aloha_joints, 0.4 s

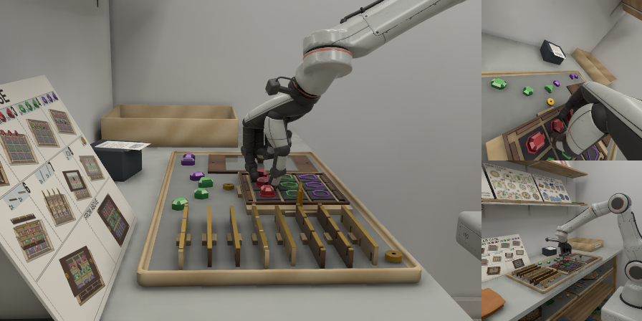R joints -5 11 109 -61 58 74, 638 -66 53, 2 -2 -100, 54 -84 3, 22, tips 21 35 176, 21 96 178, 9 61 100, -14 57 91, -30 55 82. Torso joints 373. Base. Camera 765 954 332, -7 -97 -23, -100 7 2
[-0.081, 0.199, 1.895, -1.071, 1.007, 1.292, 0.16, 0.021, 0.035, 0.176, 0.021, 0.096, 0.178, 0.009, 0.061, 0.100, -0.014, 0.057, 0.091, -0.030, 0.055, 0.082, 0.373, 0.000, 0.000, 0.000]

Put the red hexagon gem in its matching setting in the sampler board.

[-0.082, 0.181, 1.866, -1.058, 1.049, 1.239, 0.16, 0.022, 0.037, 0.176, 0.021, 0.096, 0.178, 0.009, 0.061, 0.104, -0.014, 0.057, 0.093, -0.030, 0.056, 0.084, 0.373, 0.000, 0.000, 0.000]
